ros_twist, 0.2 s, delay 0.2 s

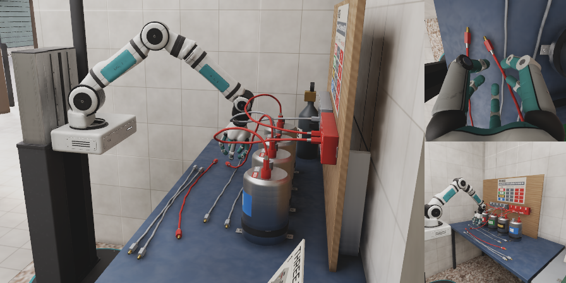R 591 220 86, -20 29 -94, 53 -78 -35, 46, tips 0 -30 147, 29 -10 147, 18 25 147, -18 25 147, -29 -10 147. Base. Camera 868 -1380 635, -21 93 -29, 97 23 0

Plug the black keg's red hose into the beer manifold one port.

twist: {linear: {x: 0.000, y: -0.003, z: -0.094}, angular: {x: 0.00, y: 0.00, z: 0.00}}
gripper: {position: 0.043}
thumb: {thumb_x: 0.000, thumb_y: 0.014, thumb_z: 0.000}
index: {index_x: -0.010, index_y: 0.005, index_z: 0.000}
middle: {middle_x: -0.005, middle_y: -0.009, middle_z: 0.000}
ring: {ring_x: 0.005, ring_y: -0.005, ring_z: 0.000}
little: {little_x: 0.010, little_y: 0.005, little_z: 0.000}
cmd_vel: {linear: {x: 0.000, y: 0.000}, angular: {z: 0.00}}
